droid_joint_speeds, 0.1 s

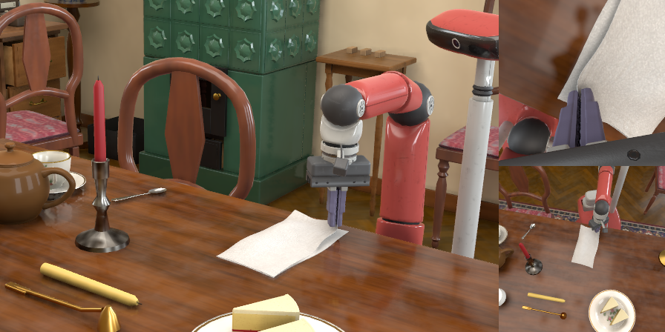R joints 7 -14 -13 99 -3 94 -41, 328 -121 28, 0 0 -100, 35 -94 0, 2. Torso joints 134. Camera 1806 -10 607, -93 -18 -31, -20 98 3

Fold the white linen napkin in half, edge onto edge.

[-0.02, -0.03, -0.01, 0.09, 0.05, -0.05, -0.06, 1.00, 0.000]
